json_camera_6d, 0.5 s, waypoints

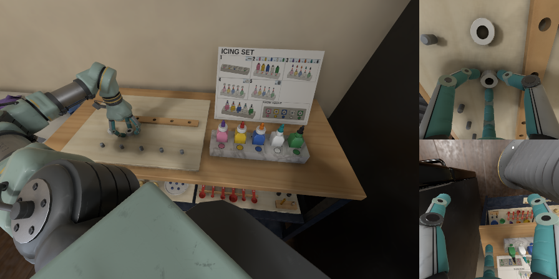R 396 191 205, 0 66 75, -76 -49 43, 142, tips 0 -82 147, 71 41 147, -71 41 147. L -336 -38 715, 0 66 75, -30 -72 63, 39, tips 0 26 147, 24 -14 147, -25 -14 146. Base. Head 41 49. Camera 1402, 0 -66 -75
{"right": {"position": [0.396, 0.191, 0.205], "rotation": [-0.654, 0.569, -0.499, -0.757, -0.489, 0.434], "gripper": 0.142, "thumb": [0.000, -0.082, 0.147], "index": [0.071, 0.041, 0.147], "middle": [-0.071, 0.041, 0.147]}, "left": {"position": [-0.336, -0.038, 0.715], "rotation": [-0.953, 0.229, -0.198, -0.303, -0.717, 0.628], "gripper": 0.039, "thumb": [0.000, 0.026, 0.147], "index": [0.024, -0.014, 0.147], "middle": [-0.025, -0.014, 0.146]}, "base": [0.000, 0.000, 0.000], "head": [0.712, 0.849]}

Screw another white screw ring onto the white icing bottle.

{"right": {"position": [0.396, 0.191, 0.205], "rotation": [-0.654, 0.569, -0.499, -0.757, -0.489, 0.434], "gripper": 0.142, "thumb": [0.000, -0.082, 0.147], "index": [0.071, 0.041, 0.147], "middle": [-0.071, 0.041, 0.147]}, "left": {"position": [-0.335, -0.038, 0.715], "rotation": [-0.953, 0.230, -0.197, -0.303, -0.717, 0.627], "gripper": 0.015, "thumb": [0.000, 0.018, 0.146], "index": [0.018, -0.010, 0.147], "middle": [-0.020, -0.011, 0.146]}, "base": [0.000, 0.000, 0.000], "head": [0.710, 0.849]}
